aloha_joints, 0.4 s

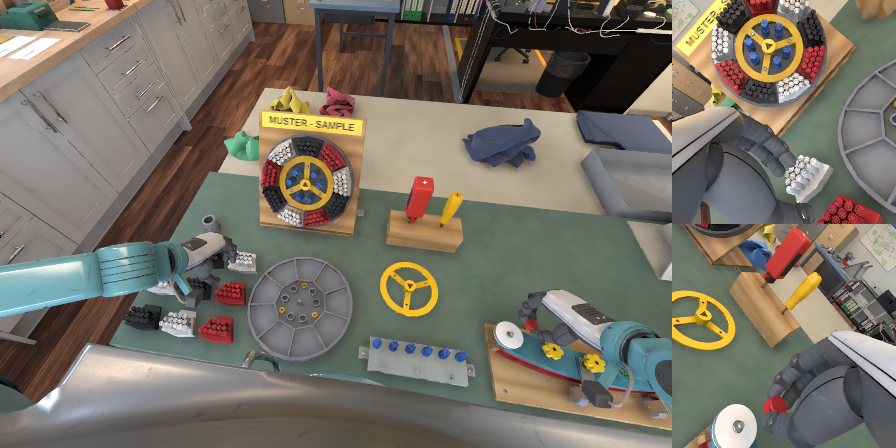R joints -33 30 19 134 41 -63 -7, 288 -334 153, 3 1 -100, 97 26 4, 11, tips 15 35 123, 24 61 125, 7 62 124. L joints 14 74 -55 129 13 -48 65, 331 294 128, 0 0 -100, -98 18 0, 38, tips 15 -20 124, 23 -73 125, 7 -73 125. Torso joints 475. Base. Camera 97 10 681, 57 8 -82, 14 -99 0
[0.236, 1.298, -0.961, 2.245, 0.231, -0.831, 1.128, 0.40, 0.015, -0.020, 0.124, 0.023, -0.073, 0.125, 0.007, -0.073, 0.125, -0.578, 0.528, 0.338, 2.341, 0.710, -1.098, -0.122, 0.11, 0.015, 0.035, 0.123, 0.024, 0.061, 0.125, 0.007, 0.062, 0.124, 0.475, 0.000, 0.000, 0.000]

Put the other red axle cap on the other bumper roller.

[0.236, 1.298, -0.961, 2.245, 0.231, -0.831, 1.128, 0.40, 0.015, -0.020, 0.124, 0.023, -0.073, 0.125, 0.007, -0.073, 0.125, -0.576, 0.519, 0.319, 2.312, 0.698, -1.071, -0.138, 0.00, 0.016, 0.050, 0.118, 0.023, 0.053, 0.123, 0.006, 0.055, 0.122, 0.475, 0.000, 0.000, 0.000]
